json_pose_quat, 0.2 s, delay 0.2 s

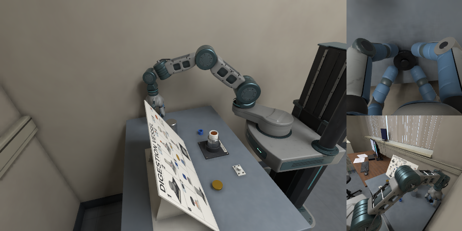R 632 -241 18, 0 0 -100, 68 -73 0, 36, tips 0 -26 158, 29 0 158, 0 29 157, -29 0 158. Base. Camera 588 607 572, -5 -84 -54, -99 11 -7
{"arm": {"position": [0.632, -0.241, 0.018], "rotation": [0.000, -0.930, -0.368, 0.000], "gripper": 0.036, "thumb": [0.000, -0.026, 0.158], "index": [0.029, 0.000, 0.158], "middle": [0.000, 0.029, 0.157], "ring": [-0.029, 0.000, 0.158]}, "base": [0.000, 0.000, 0.000]}

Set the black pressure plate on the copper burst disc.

{"arm": {"gripper": 0.019, "thumb": [0.000, -0.019, 0.156], "index": [0.020, 0.000, 0.155], "middle": [0.000, 0.021, 0.155], "ring": [-0.021, 0.000, 0.155]}}
